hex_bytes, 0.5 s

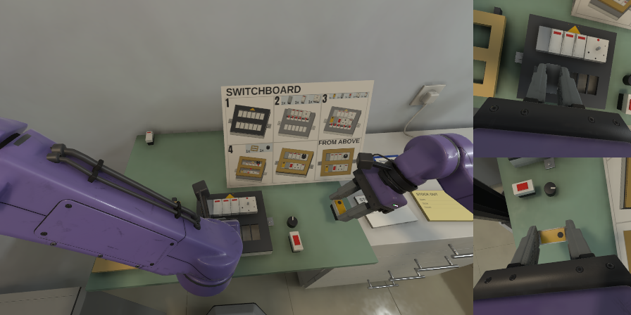R 253 457 239, -50 87 -2, -5 -1 100, 44. L -46 468 197, -4 84 54, 100 0 9, 22. Base. Camera 553, 0 75 66, 100 0 0

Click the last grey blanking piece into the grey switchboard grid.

800800800800800800A417588008F27F77FE818FC5800800800
